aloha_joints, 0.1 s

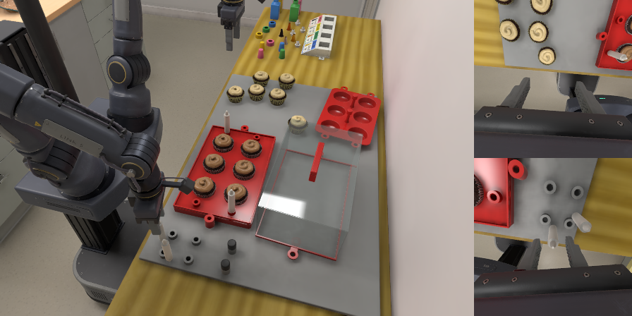R joints -3 8 -7 116 -23 57 -6, 366 -277 103, 0 0 -100, 25 -97 0, 40. L joints -8 2 -12 89 -20 87 -3, 383 334 261, 0 0 -100, 0 -100 0, 75. Torso joints 510. Base. Camera 665 -670 800, -18 67 -72, 97 26 0
[-0.142, 0.033, -0.212, 1.562, -0.341, 1.526, -0.058, 0.68, -0.047, 0.133, -0.124, 2.022, -0.400, 0.998, -0.110, 0.37, 0.510, 0.000, 0.000, 0.000]

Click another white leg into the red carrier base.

[-0.142, 0.033, -0.212, 1.562, -0.341, 1.526, -0.058, 0.68, -0.030, 0.176, -0.136, 2.054, -0.414, 0.917, -0.103, 0.37, 0.510, 0.000, 0.000, 0.000]
